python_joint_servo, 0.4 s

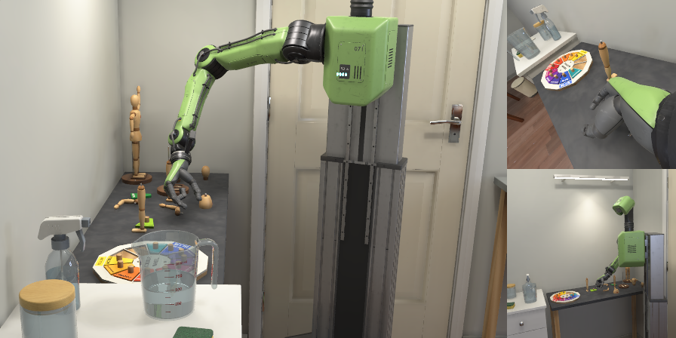R joints -53 73 92 17 131, 309 -410 72, 18 74 -65, 84 -46 -29, 21, tips 15 21 124, 15 73 125, 6 43 74, -10 40 66. Torso joints 788. Base. Camera 1854 448 651, -89 -38 -26, -40 92 2
arm.servo_j([-0.918, 1.277, 1.608, 0.296, 2.289])
arm.gripper.move(0.021)
arm.move_thumb(0.015, 0.021, 0.124)
arm.move_index(0.015, 0.073, 0.125)
arm.move_middle(0.006, 0.043, 0.074)
arm.move_ring(-0.010, 0.040, 0.066)
torso.move(0.788)
base.move(0.000, 0.000, 0.000)

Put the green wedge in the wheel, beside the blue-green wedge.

arm.servo_j([-0.918, 1.295, 1.592, 0.313, 2.272])
arm.move_index(0.015, 0.072, 0.125)
arm.move_middle(0.006, 0.044, 0.074)
arm.move_ring(-0.010, 0.041, 0.065)
